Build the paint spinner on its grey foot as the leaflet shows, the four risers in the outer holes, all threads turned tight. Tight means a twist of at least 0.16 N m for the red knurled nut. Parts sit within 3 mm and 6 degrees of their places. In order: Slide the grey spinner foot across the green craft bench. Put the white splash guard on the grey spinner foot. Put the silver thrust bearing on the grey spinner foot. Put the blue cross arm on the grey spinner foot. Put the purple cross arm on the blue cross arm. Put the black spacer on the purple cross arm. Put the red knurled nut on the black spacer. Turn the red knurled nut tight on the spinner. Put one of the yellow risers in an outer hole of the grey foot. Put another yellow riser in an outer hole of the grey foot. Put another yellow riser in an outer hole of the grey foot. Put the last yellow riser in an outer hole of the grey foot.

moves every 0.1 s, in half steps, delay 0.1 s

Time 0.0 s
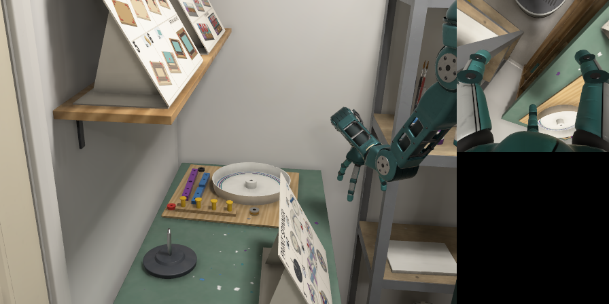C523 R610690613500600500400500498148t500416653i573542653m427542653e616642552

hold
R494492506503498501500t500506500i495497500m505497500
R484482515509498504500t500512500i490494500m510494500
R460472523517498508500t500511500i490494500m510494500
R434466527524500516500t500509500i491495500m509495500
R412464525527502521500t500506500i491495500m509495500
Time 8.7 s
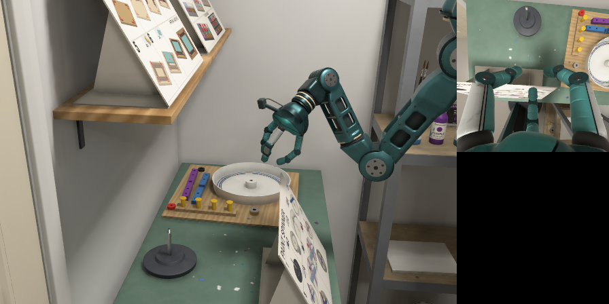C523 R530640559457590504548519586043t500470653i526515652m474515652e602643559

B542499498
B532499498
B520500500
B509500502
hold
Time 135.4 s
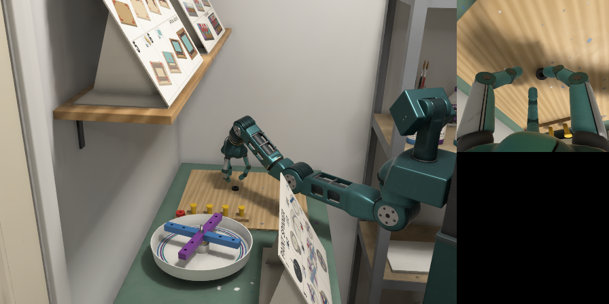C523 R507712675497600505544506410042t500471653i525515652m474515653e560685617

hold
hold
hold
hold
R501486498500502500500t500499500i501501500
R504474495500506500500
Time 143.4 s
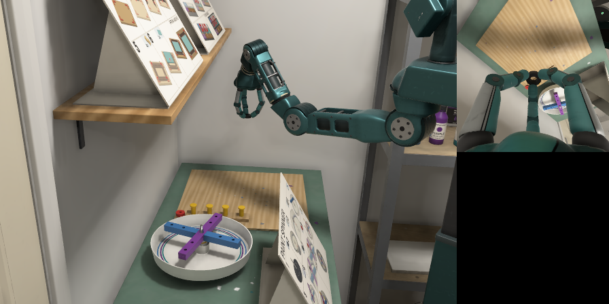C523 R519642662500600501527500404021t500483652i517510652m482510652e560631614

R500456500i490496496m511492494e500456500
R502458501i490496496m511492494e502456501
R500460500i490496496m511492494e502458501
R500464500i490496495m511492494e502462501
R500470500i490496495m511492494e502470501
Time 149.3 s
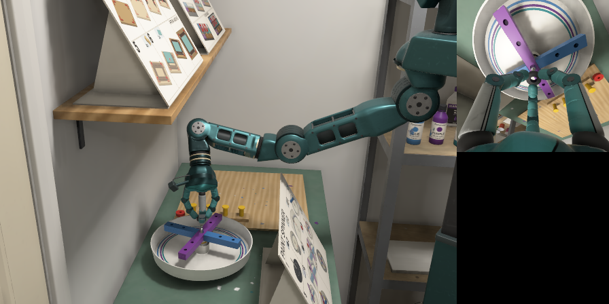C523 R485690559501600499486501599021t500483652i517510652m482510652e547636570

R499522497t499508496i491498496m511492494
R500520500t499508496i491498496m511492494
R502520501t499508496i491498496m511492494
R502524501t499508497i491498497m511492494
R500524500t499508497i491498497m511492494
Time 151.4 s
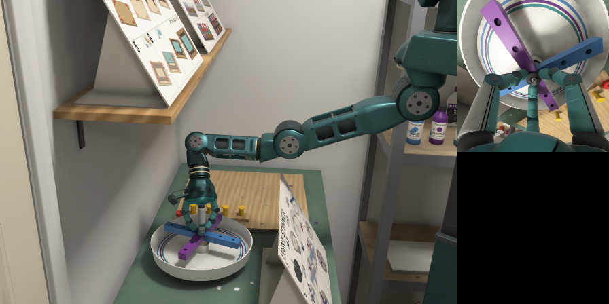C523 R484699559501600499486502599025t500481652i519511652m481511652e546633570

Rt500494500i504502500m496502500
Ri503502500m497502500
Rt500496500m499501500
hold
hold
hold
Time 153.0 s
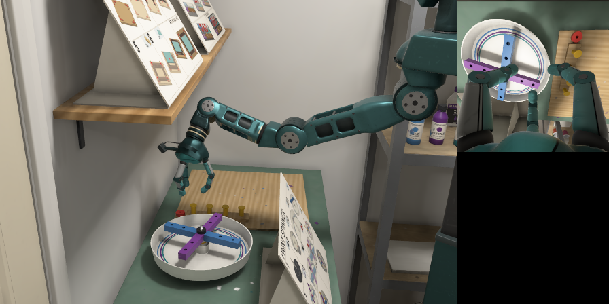C523 R474679587494600495562508578059t500462653i533519652m467519653e550635583

R468478589496574505500
R468480589498574506500
R467480586499572504500
R469486578499566504500
R476492564499552504500
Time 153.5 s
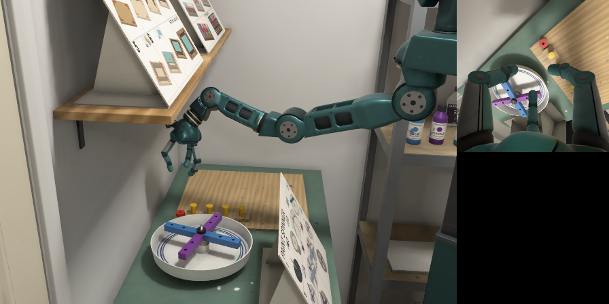C523 R466673611488599497597512523059t500462653i533519652m467519653e550630591

R485500543499536504500
R491500522501520503500
hold
hold
hold
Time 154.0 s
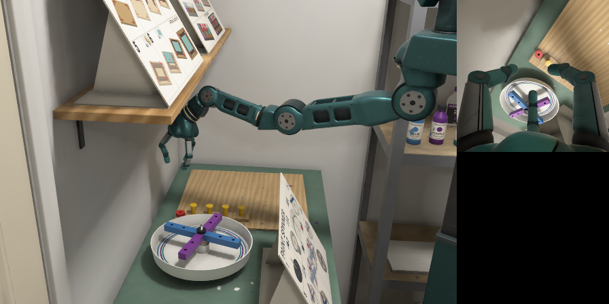C523 R463672619486599500599514500059t500462653i533519652m467519653e549624593

R500502500
R500508500e500506500
R500518500e500518500
R500532500e500532500
R500544500e500540500
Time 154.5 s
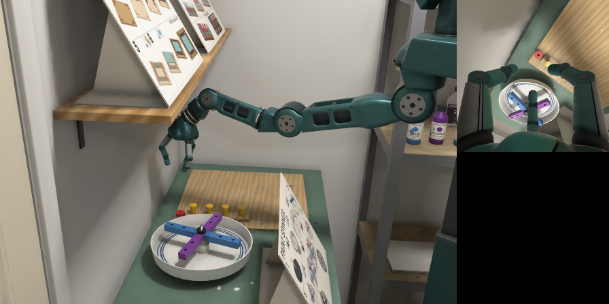C523 R463675619486599500599514500059t500462653i533519652m467519653e549626593

R500554500e500544500
R500550500e500544500
R500544500e500542500
R500540500e500540500
R500538500e500538500
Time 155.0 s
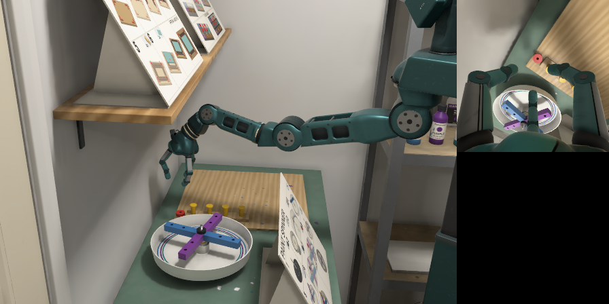C523 R463688619486599500599514500059t500462653i533519652m467519653e549637593

R500538500e500540500
R500540500e500542500
R500540500e500542500
R500540500e500542500
R500542500e500542500
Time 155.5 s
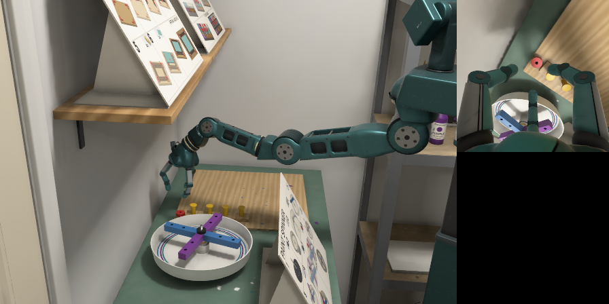C523 R463700619486599500599514500059t500462653i533519652m467519653e549650593

R500542500e500542500
R500542500e500542500
R500538500e500542500
R500528500e499538502
R500512500
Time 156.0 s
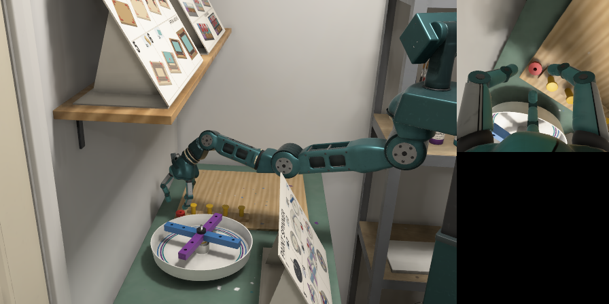C523 R463710619486599500599514500059t500462653i533519652m467519653e549661593

hold
hold
hold
hold
hold
hold
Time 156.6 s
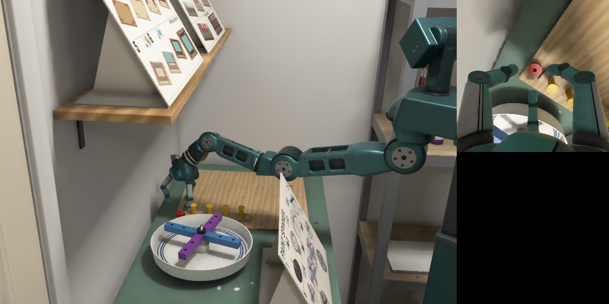C523 R463710619486599500599514500059t500462653i533519652m467519653e549661593

hold
R498514499500502500500t500505500i496498500m504497500
R496526501500504500500
R496538501t500505500i496498500m504497500
R497542501t500505500i496498500m504497500
R499536502t500505500i496498500m504497500
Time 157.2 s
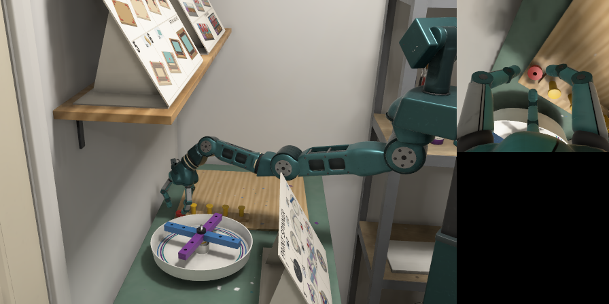C523 R462715619486599500599514498050t500467653i529517652m471517652e549661592

R499522502500500500500t500505500i496498500m504497500
R500510500t500505500i496498500m504497500
R500504500t500505500i496498500m504497500
Rt500505500i496498500m504498500
Rt500505500i496498500m504498500
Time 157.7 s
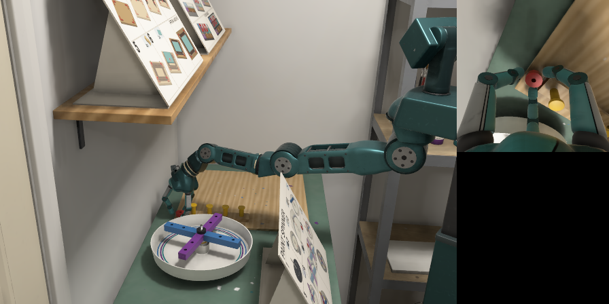C523 R462720619486599500599514498036t500475652i524514652m477513652e548659593

Rt500505500i496498500m504498500
Rt500505500i496498500m504498500
Rt500501500i496498500m500500501
R500504500t500503498i496498498m504498498
Rt500508496i490494495m511494495
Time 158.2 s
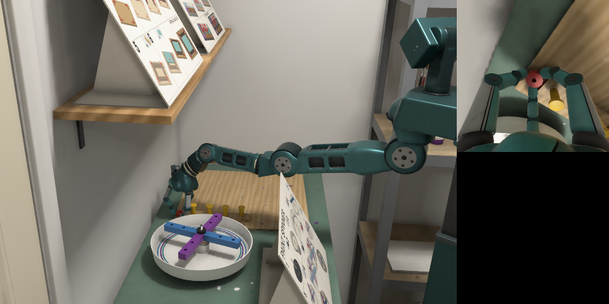C523 R462720619486599500599514498027t500479653i520512653m480511653e548658593

Rt500513494i485491492m517490491
Rt500513494i485491492
R500496500
R500488500e500488500
R500474500e500470500
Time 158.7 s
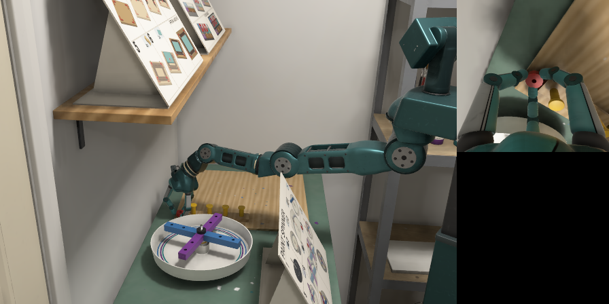C523 R462720619486599500599514498025t500481652i519511652m481511652e548659593

R500460500e500458500
R500454500e500456500
R500448500e500464500
R500448500e503466499
R500454500e500462500
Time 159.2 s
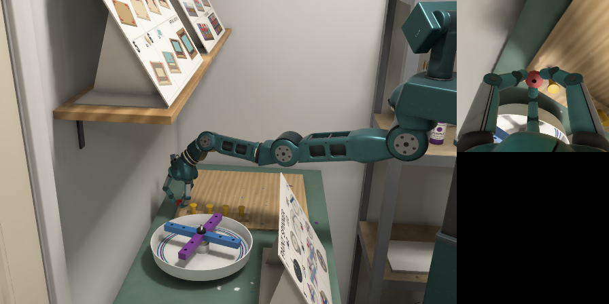C523 R462707619486599500599514498025t500481652i519511652m481511652e548648593

R500458500e500458500
R500460500e500460500
R500462500e500462500
R500464500e500464500
R500466500e500466500
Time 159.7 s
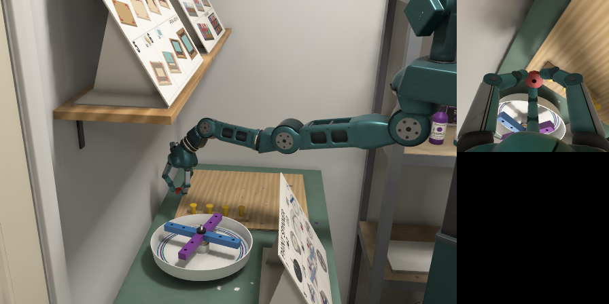C523 R462697619486599500599514498025t500481652i519511652m481511652e548639593

R500466500e500466500
R502466501e500466500
R500462500e500462500
R500464500e500462500
R501462498e500464500
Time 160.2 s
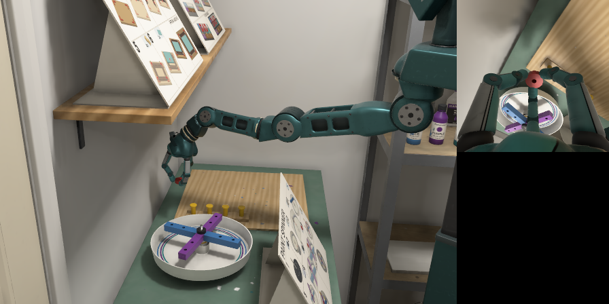C523 R462688619486599500599514498025t500481652i519511652m481511652e548630593

R501460498e500462500
R500460500e500460500
R500462500e500460500
R500460500e500460500
R500460500e500460500
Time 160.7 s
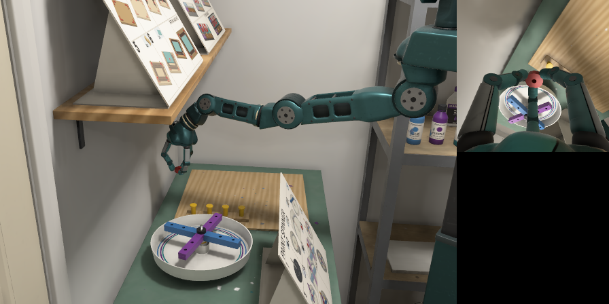C523 R462678619486599500599514498025t500481652i519511652m481511652e548620593

R502462501e500462500
R502462501e500458500
R500468500e497450501
R500478500e497460501
R500488500e500482500
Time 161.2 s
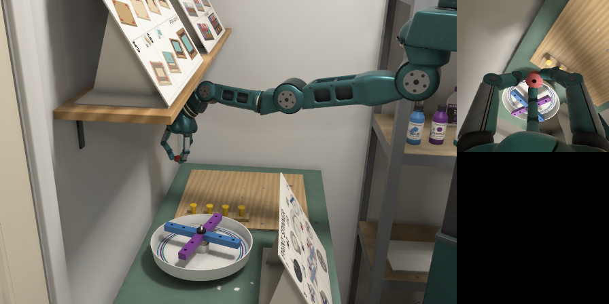C523 R462668619486599500599514498025t500481652i519511652m481511652e548608593

hold
hold
hold
hold
R504490489500494500500
R510484474500484500500
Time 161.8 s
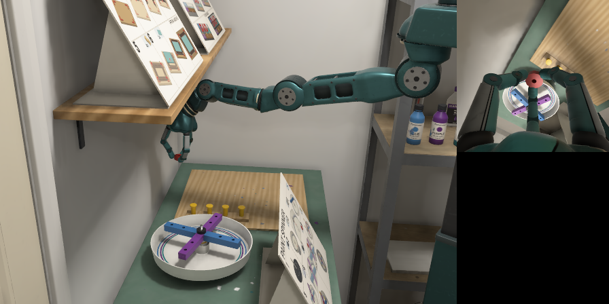C523 R462667619486599500599514499025t500481652i519511652m481511652e548608592

R522492448500464500500t500511495i485493492m516490491
R531502426500448500500i485493492
R537516409500438500500i485493493
R537524400498432499500i485493493
R538530399498430499500i485493493
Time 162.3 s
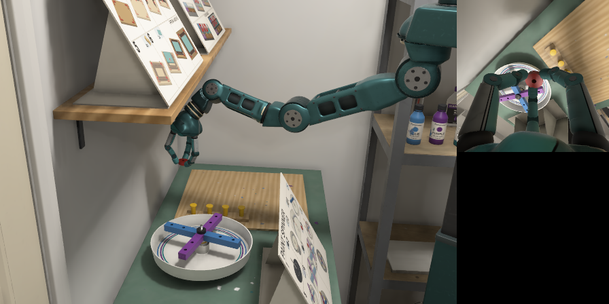C523 R468667604486599496593514533025t500481652i519511651m481511652e553622588

R537532400498432499500i485493493
R539536401499432497500i485493493
R539538401499432497500i485493493
R536540402498434499500i485493493
R535540408498438499500i485493493
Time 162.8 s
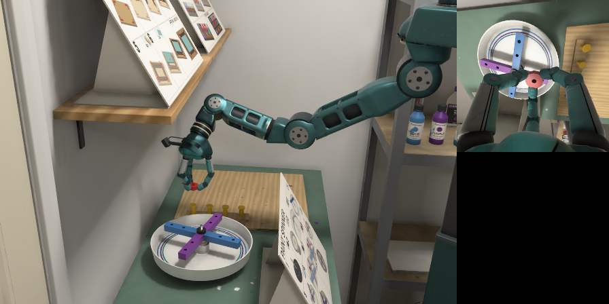C523 R478676577492599489557514581025t500481652i519511651m481511652e555631580

R530536423498448499500i485493493
R522528442498462499500i485493493
R512518468500478500500i485493493
R504508487500490500500i485493493
R501502498i485493493
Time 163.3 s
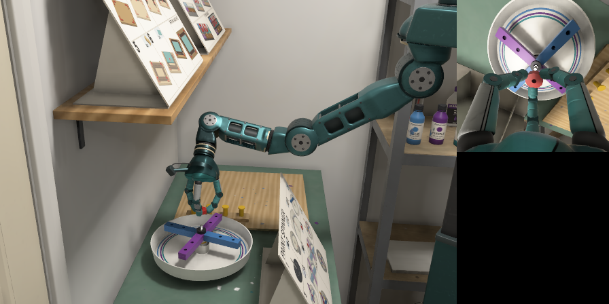C523 R485684559497599486519514597025t500481652i519511651m481511652e555632573

Ri485493493
Ri485493493
Ri485493493
R500500500i485493493
Ri485493493
Ri485493493
Ri485493493m516490491
R500502500i485493493
R500516500501500498500i485493493
R500530500503500497500i485493493
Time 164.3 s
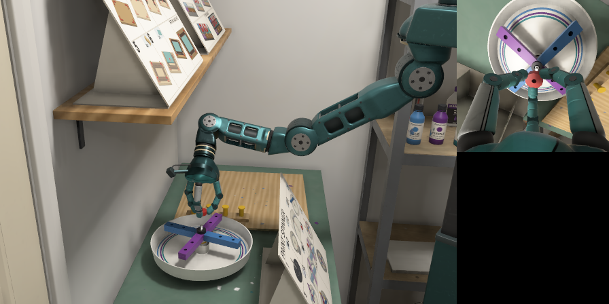C523 R485685559497599486518514597025t500481652i519511651m481511652e555632573

R500536500i485493493
R500534500503500499500i485493493m516490491
R500528500503500499500i485493493m516490491
R500522500i485494493m516490491
R500516500i485494493m516490491
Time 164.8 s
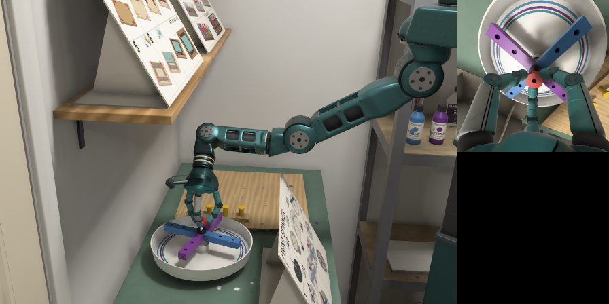C523 R485693559499599488519512598024t500481652i519511651m481511652e553630572

R500510500i485494493m516490491
Ri484493493
Ri484493493
Ri484493493
Ri484493493
Ri484493493
Ri484493493
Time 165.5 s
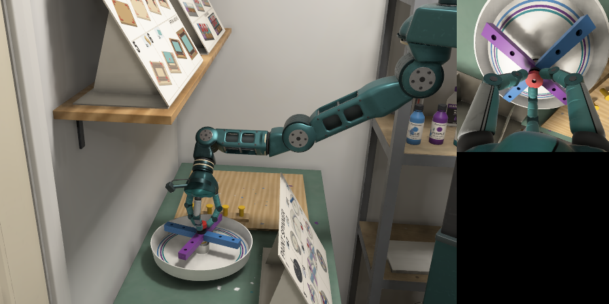C523 R485695559499599488519512598025t500481652i519511651m482511652e553629572

Ri484493492
Ri484493492
R500502500500504500500i485494493m516490492
R500502500500526500500i485494493m515491492
R500502500500554500500t500510496i486495494
R500502500500580500500i486495494m514491493
R500502500500596500500i486495494m514491493
R502502501500604500500t499509496i487495494m514491493
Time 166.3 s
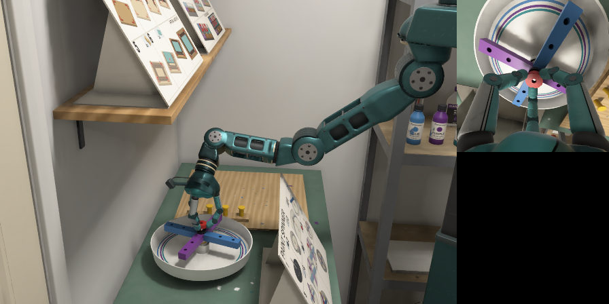C523 R484695559496599490551511586025t500481652i519511651m481511652e561640570

R502502501500604500500i487495494m514491493
R500502500501588503500i487495495m514491493
R500502500501566503500i487495495m514491493
R500500500500538500500i487495495m514491493
Ri487495494m513491493
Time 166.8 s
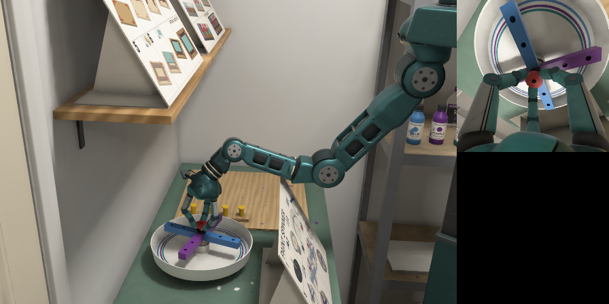C523 R484695560489599496597512522025t500481652i519511652m481511652e573652563

Ri487495494m513491493
Ri487495494m514491493
Rt500507497i490496496m510493495
R500502500502498501500t500502499i497499499m504498499
R502502501500496500500t500499500i501500500m499500500
R502502501500490500500t500499500i501501500
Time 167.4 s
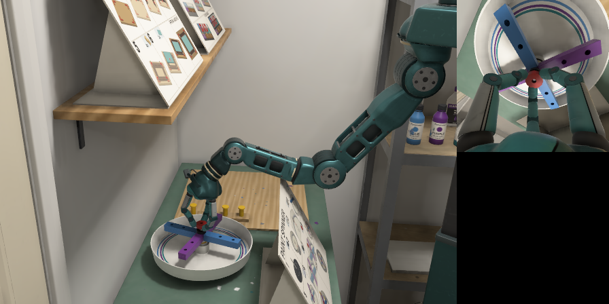C523 R484695560489599497598512517025t500481652i519511652m481511652e573652562

R500502500500484500500t500498500i501501500m498501500
R500500500502466492500t500498500i502501500m498501500
R498500499506446487500t500497500i503502500m497502500
R496498499509424486500i502501500m499501500
R499498497510410486500t500497500
